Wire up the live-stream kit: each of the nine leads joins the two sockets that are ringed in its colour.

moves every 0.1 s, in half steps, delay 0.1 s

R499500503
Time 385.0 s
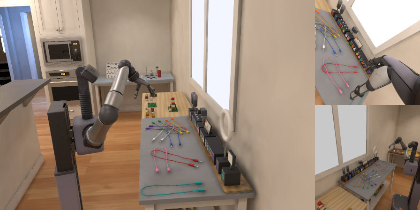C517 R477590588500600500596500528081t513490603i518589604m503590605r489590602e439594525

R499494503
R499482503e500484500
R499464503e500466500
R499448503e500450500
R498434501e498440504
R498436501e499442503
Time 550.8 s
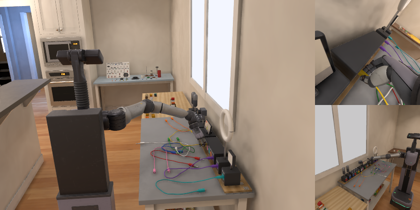C517 R567682620531594516515512402008t510530604i517551605m503550605r489545602e479617624

R529500513
R530500515
R504504502500500500500
R502502503501498497500
hold
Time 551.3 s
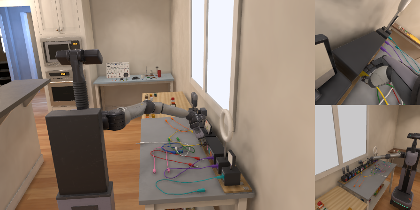C517 R568682620531594515514512402008t509530603i517551605m504551606r489546603e479617624

hold
hold
hold
R496500505501496497500
R488500500
R488500500
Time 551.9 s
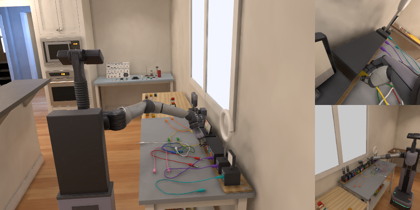C517 R567682620532593516516511402008t510530604i517551605m504551606r489545603e477616625

Rt504526488m500490496
hold
hold
R494500501501500502500t502520492i499487495m500493497r500497499
Rt500507498i500496499m500497499r500499500
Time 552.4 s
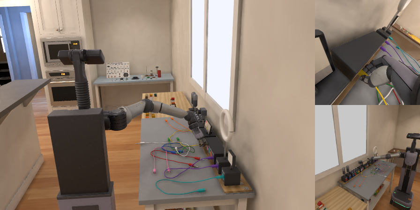C517 R567682620532593516517512402008t512530604i517551605m503550606r489545603e476616626

Rt500499500i500501500m500501500r500501500
Rt500498500i500502500m500502500r500502500
R494498501t500497500i500503500m500503500r500504500
R491494501t500496500i500503500m500504500r500505500
R479480496t500495500i500504499m500504499r500509499
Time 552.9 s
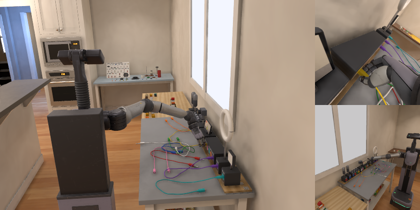C517 R566682620532593517517512402016t512526604i518556606m503554606r489549603e476615626

R463464492500498500500r500508499
R439454492498480501500i500499500
R424456494497458502500t501499500
R423472500493440504500i500498500
R429490503491430505500
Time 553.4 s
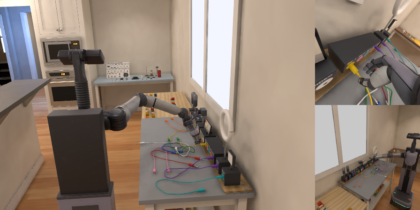C517 R555675620527594521534511407021t512523604i518556605m503557605r489556602e463603631

R438504505490426503500
R441508507490424503500
R441510507489424502500
R440508508489424502500
R441510507488424500500
